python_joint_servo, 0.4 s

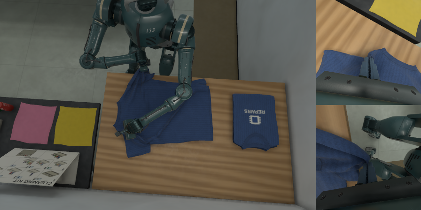R joints 71 6 -100 124 -105 88 3, 181 25 808, -13 -1 -99, -88 -45 13, 3. L joints 78 22 -86 60 92 -57 -23, 642 72 851, 27 -41 -87, -84 -54 0, 3. Torso joints 345. Base. Camera 646 311 2018, -20 -9 -98, -36 93 -1
right.servo_j([1.245, 0.103, -1.752, 2.172, -1.835, 1.530, 0.057])
right.gripper.move(0.003)
left.servo_j([1.369, 0.381, -1.494, 1.046, 1.600, -0.998, -0.396])
left.gripper.move(0.003)
torso.move(0.345)
base.move(0.000, 0.000, 0.000)

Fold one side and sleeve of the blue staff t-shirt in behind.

right.servo_j([1.245, 0.103, -1.751, 2.172, -1.833, 1.530, 0.056])
right.gripper.move(0.000)
left.servo_j([1.359, 0.383, -1.536, 1.099, 1.633, -1.032, -0.486])
left.gripper.move(0.002)
